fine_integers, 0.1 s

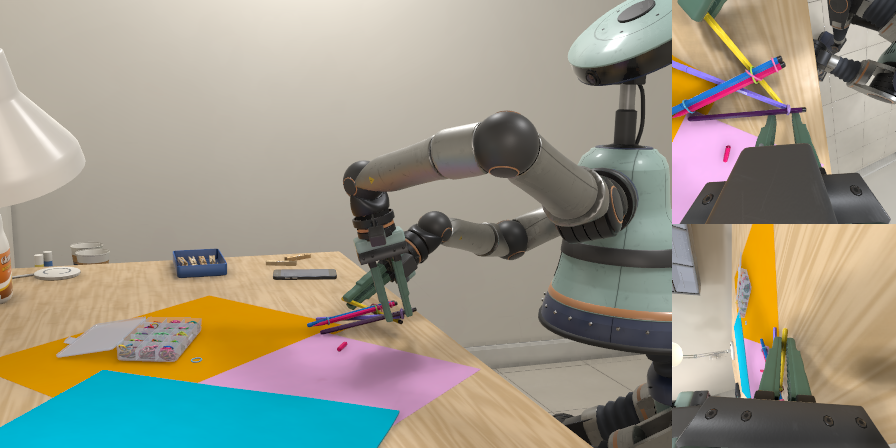R 447 302 28, 37 78 -50, -18 -47 -87, 7. L 318 377 43, -22 -15 -97, -80 -55 26, 22. Camera -229 1531 417, 49 -85 -17, -87 -50 0
44696,30244,2782,-20631,4311,-2908,674,31831,37715,4338,25697,-13526,-1828,2246

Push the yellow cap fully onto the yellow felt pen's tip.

44697,30240,2792,-20625,4314,-2897,0,32503,37484,4334,25705,-13528,-1810,2244
